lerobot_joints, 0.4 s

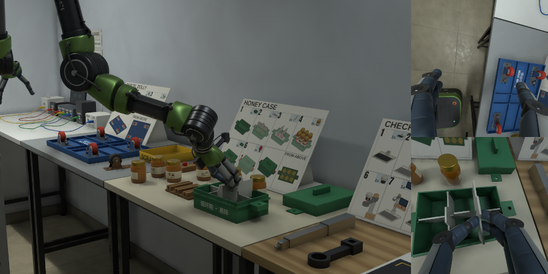R joints 57 6 69 43 -86 15, 430 -523 92, 57 -19 -80, -10 -98 16, 0, tips 0 -7 144, 12 7 146, -12 6 146. L joints 75 10 92 46 -80 102, 302 691 249, 17 17 -97, 99 -2 17, 126, tips 0 75 145, 12 -74 147, -12 -74 147. Torso joints 788. Base. Camera -557 -1558 507, 64 74 -19, 76 -65 0
{"right_j1.pos": 56.9, "right_j2.pos": 5.5, "right_j3.pos": 68.9, "right_j4.pos": 43.4, "right_j5.pos": -86.3, "right_j6.pos": 15.4, "right_grip.pos": 0, "right_thumb_x.pos": 0.0, "right_thumb_y.pos": -6.6, "right_thumb_z.pos": 144.0, "right_index_x.pos": 11.5, "right_index_y.pos": 7.1, "right_index_z.pos": 146.0, "right_middle_x.pos": -11.5, "right_middle_y.pos": 6.4, "right_middle_z.pos": 146.5, "left_j1.pos": 75.4, "left_j2.pos": 10.3, "left_j3.pos": 91.9, "left_j4.pos": 46.0, "left_j5.pos": -80.4, "left_j6.pos": 101.7, "left_grip.pos": 100, "left_thumb_x.pos": 0.0, "left_thumb_y.pos": 75.2, "left_thumb_z.pos": 145.4, "left_index_x.pos": 11.5, "left_index_y.pos": -74.1, "left_index_z.pos": 146.5, "left_middle_x.pos": -11.5, "left_middle_y.pos": -74.1, "left_middle_z.pos": 146.5, "t1.pos": 788.2, "forward.pos": 0.0, "left.pos": 0.0, "turn_left.pos": 0.0}

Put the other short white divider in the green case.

{"right_j1.pos": 56.7, "right_j2.pos": 6.4, "right_j3.pos": 65.6, "right_j4.pos": 43.5, "right_j5.pos": -84.4, "right_j6.pos": 13.8, "right_grip.pos": 0, "right_thumb_x.pos": 0.0, "right_thumb_y.pos": 19.4, "right_thumb_z.pos": 128.0, "right_index_x.pos": 11.5, "right_index_y.pos": -15.4, "right_index_z.pos": 133.6, "right_middle_x.pos": -11.5, "right_middle_y.pos": -18.3, "right_middle_z.pos": 132.8, "left_j1.pos": 75.4, "left_j2.pos": 10.3, "left_j3.pos": 91.9, "left_j4.pos": 46.0, "left_j5.pos": -80.4, "left_j6.pos": 101.7, "left_grip.pos": 100, "left_thumb_x.pos": 0.0, "left_thumb_y.pos": 75.2, "left_thumb_z.pos": 145.4, "left_index_x.pos": 11.5, "left_index_y.pos": -74.1, "left_index_z.pos": 146.5, "left_middle_x.pos": -11.5, "left_middle_y.pos": -74.1, "left_middle_z.pos": 146.5, "t1.pos": 788.2, "forward.pos": 0.0, "left.pos": 0.0, "turn_left.pos": 0.0}
